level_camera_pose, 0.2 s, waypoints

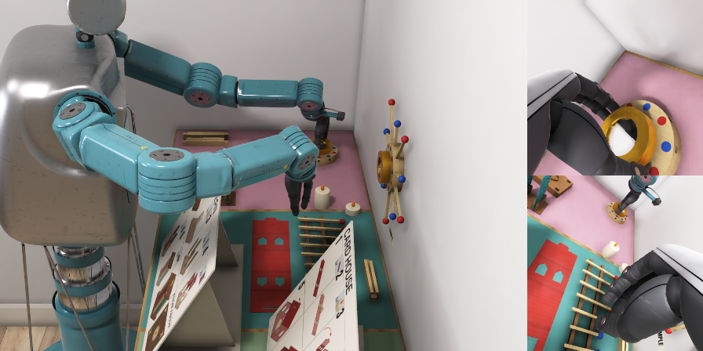R 83 876 1302, -1 100 0, 30 0 95, 12, tips 15 33 125, 21 60 125, 4 60 125. L 172 1023 1839, 0 100 -1, -25 -1 -97, 70, tips 15 -4 124, 21 -90 126, 4 -88 126. Base. Camera 1067, 1 52 85, 100 -1 0
R521719576499600500530500595012t500500500i500500500m500500500 L543756710500600499475499403070t500500500i500500500m500500500 B500500500

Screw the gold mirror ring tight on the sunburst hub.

L543756710500600500473500404062t500495500i500504500m500505500 B500501500
